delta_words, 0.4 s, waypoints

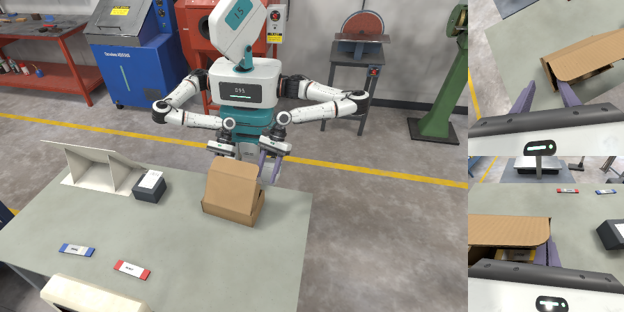R -160 936 897, -32 66 -68, -88 6 47, 2. L 72 881 838, -30 85 -44, -79 4 61, 57. Base. Camera 1869, -5 67 74, 100 7 0

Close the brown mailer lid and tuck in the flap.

R down 1 tipaway 0 close 2 L right 31 up 44 near 8 tipaway 4 cw 30 tipright 6 open 11 B500500500
